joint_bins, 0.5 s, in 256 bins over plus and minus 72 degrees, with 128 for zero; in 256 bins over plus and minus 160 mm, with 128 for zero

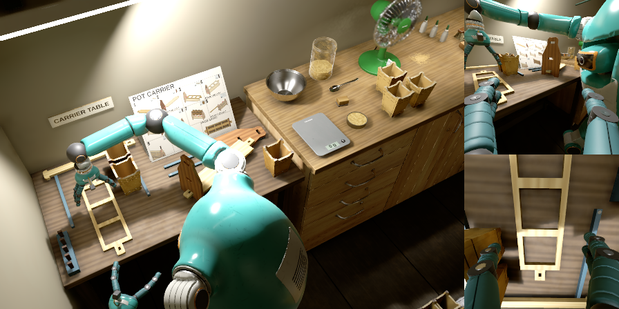R joints 120 47 -86 73 103 -86 1, 600 -108 83, -1 -1 -100, 65 76 -1, 126, tips 0 -75 146, 12 74 147, -12 74 147. L joints -1 58 9 134 141 -54 7, 290 152 104, 8 -100 -1, -100 -8 0, 126, tips 0 75 145, 12 -74 147, -12 -74 147. Torso joints 391. Base. Camera -246 671 1443, 22 -62 -75, -95 -31 -2

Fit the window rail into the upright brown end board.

125 129 127 131 125 132 134 255 128 128 128 128 128 128 128 128 128 128 128 128 128 128 128 128 255 128 128 128 128 128 128 128 128 128 128 128 128 128
